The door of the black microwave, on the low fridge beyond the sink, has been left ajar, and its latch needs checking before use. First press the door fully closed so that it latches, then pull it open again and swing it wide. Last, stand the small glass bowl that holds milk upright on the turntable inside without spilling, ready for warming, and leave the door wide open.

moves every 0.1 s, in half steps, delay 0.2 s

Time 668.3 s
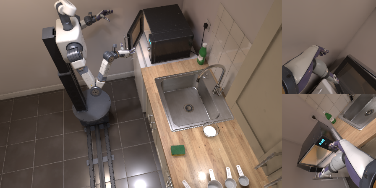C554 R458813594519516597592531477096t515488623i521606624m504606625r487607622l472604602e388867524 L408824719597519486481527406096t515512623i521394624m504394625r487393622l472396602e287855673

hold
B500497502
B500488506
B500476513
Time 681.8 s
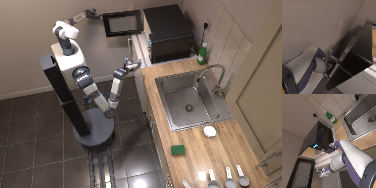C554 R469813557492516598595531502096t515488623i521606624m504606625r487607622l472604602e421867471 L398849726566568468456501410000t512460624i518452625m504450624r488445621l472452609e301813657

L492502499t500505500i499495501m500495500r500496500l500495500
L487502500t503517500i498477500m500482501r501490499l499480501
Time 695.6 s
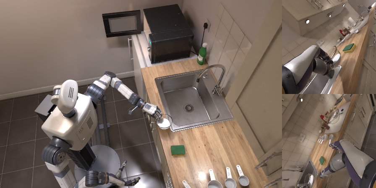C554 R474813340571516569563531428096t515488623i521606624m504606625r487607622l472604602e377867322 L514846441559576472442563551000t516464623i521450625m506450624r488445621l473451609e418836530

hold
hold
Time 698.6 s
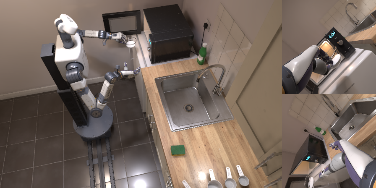C554 R467813547521516596592531474096t515488623i521606624m504606625r487607622l472604602e397867481 L444847652565576508424564511000t516464623i521450625m506450624r488445621l473451609e314836675

B500524514
B500517510
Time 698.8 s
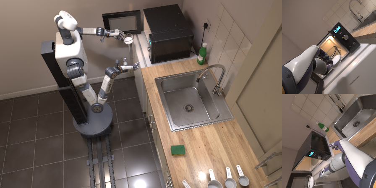C554 R466813560518516597593531478096t515488623i521606624m504606625r487607622l472604602e397867489 L438846664564576511423564508000t516464623i521450625m506450624r488445621l473451609e309836681

B500510507
hold
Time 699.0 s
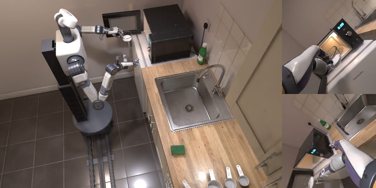C554 R465813565516516597593531479096t515488623i521606624m504606625r487607622l472604602e398867494 L436847669564576512423564507000t516464623i521450625m506450624r488445621l473451609e306836684

hold
hold
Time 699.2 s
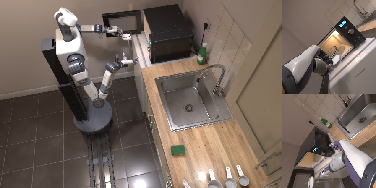C554 R464813568516516597593530480096t515488623i521606624m504606625r487607622l472604602e398867495 L434847672564576512423564507000t516464623i521450625m506450624r488445621l473451609e305836685

hold
hold
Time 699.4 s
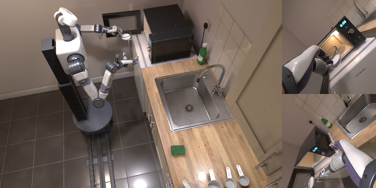C554 R465813567516516597593531480096t515488623i521606624m504606625r487607622l472604602e398867495 L435846671564576513423564507000t516464623i521450625m506450624r488445621l473451609e305836685

hold
hold
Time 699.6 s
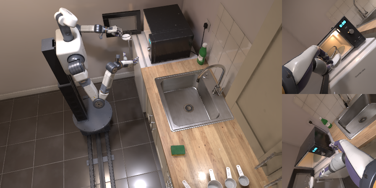C554 R465813567516516597593531480096t515488623i521606624m504606625r487607622l472604602e398867495 L435846671564576513423564507000t516464623i521450625m506450624r488445621l473451609e305836685

hold
L510502500500498500500
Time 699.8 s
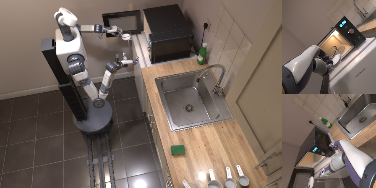C554 R464813567516516597593531480096t515488623i521606624m504606625r487607622l472604602e398867495 L434846671564576513423564507000t516464623i521450625m506450624r488445621l473451609e305836685

L523504502500496500500
L545510504500492497500
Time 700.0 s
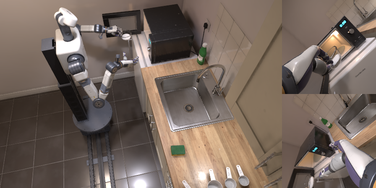C554 R465813567516516597593531480096t515488623i521606624m504606625r487607622l472604602e398867495 L435847671564576513423563506000t516464623i521450625m506450624r488445621l473451609e306837685

L563514505500488497500
L585520505500484500500
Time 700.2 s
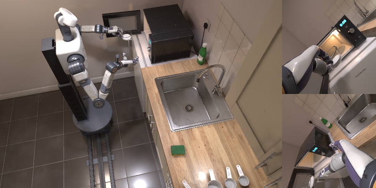C554 R464813567516516597593531480096t515488623i521606624m504606625r487607622l472604602e398867495 L438847671563576514423563505000t516464623i521450625m506450624r488445621l473451609e310840684

L598522505500482500500
L603522506502480499500
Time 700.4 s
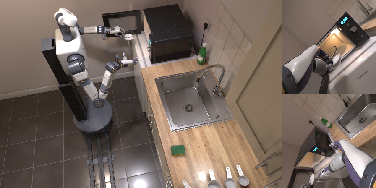C554 R464813567516516597593531480096t515488623i521606624m504606625r487607622l472604602e398867495 L445849672563576517423564501000t516464623i521450625m506450624r488445621l473451609e320848682

L603522506500482497500
L603520509500484497500
